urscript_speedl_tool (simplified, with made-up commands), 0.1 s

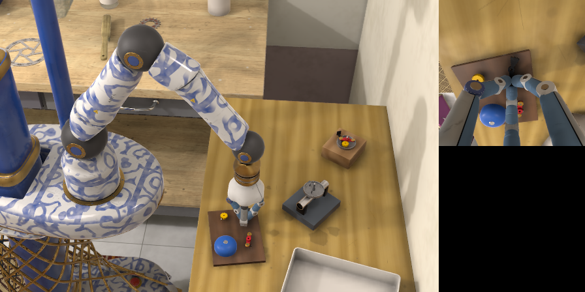R 61 1236 988, 0 100 1, 80 1 -60, 2, tips 0 -9 146, 8 4 146, -8 4 146. Base. Camera 2143, 0 71 71, 100 0 0

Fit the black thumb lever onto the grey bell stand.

speedl(in_tool([-0.010, -0.001, -0.062, 0.00, 0.00, 0.00]), a=5)
rq_move(255)
set_thumb([0.000, 0.000, 0.000])
set_index([0.000, 0.000, 0.000])
set_middle([0.000, 0.000, 0.000])
set_base([0.000, 0.000, 0.00])
